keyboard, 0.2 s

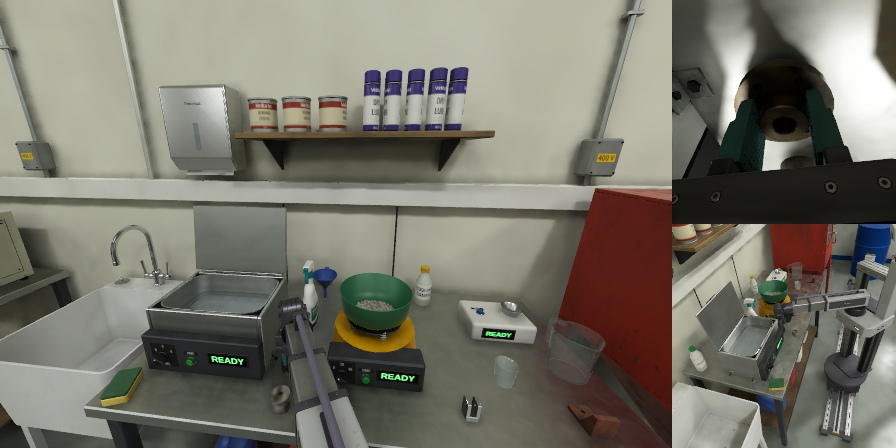R -135 641 652, 0 100 0, 99 0 -12, 37. Base. Camera 678, 0 28 96, 100 0 0

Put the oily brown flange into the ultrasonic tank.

> r20 x17
